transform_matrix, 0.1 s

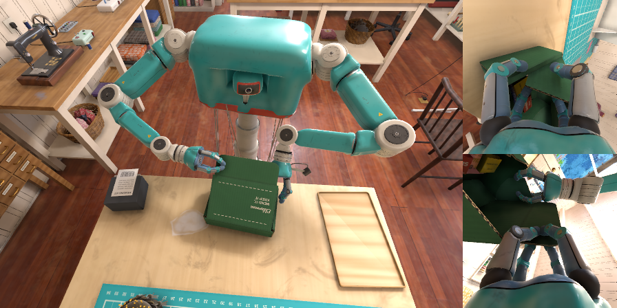R 418 -12 1092, 6 100 -6, -13 6 99, 1, tips 0 -7 121, 7 0 122, 0 8 122, -7 0 122. L 446 177 1003, 75 -1 -66, 44 75 49, 46, tips 0 30 123, 33 0 122, 0 -30 123, -29 0 123. Base. Camera 775 121 1683, -56 -16 -81, -24 97 -2
right matrix: -0.989 -0.134 0.057 0.418 0.049 0.064 0.997 -0.012 -0.137 0.989 -0.057 1.092; gripper: 0.001; thumb: 0.000 -0.007 0.121; index: 0.007 0.000 0.122; middle: 0.000 0.008 0.122; ring: -0.007 0.000 0.122
left matrix: -0.490 0.442 0.751 0.446 0.662 0.750 -0.010 0.177 -0.568 0.492 -0.660 1.003; gripper: 0.046; thumb: 0.000 0.030 0.123; index: 0.033 0.000 0.122; middle: 0.000 -0.030 0.123; ring: -0.029 0.000 0.123
base: 0.000 0.000 0.000

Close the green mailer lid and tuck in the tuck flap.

right matrix: -0.990 -0.130 0.056 0.418 0.047 0.067 0.997 -0.012 -0.133 0.989 -0.061 1.092; gripper: 0.000; thumb: 0.000 0.018 0.100; index: -0.030 0.000 0.083; middle: 0.000 -0.029 0.084; ring: 0.030 0.000 0.083
left matrix: -0.491 0.442 0.751 0.447 0.661 0.750 -0.010 0.177 -0.568 0.491 -0.660 1.003; index: 0.031 0.000 0.124; ring: -0.032 0.000 0.124
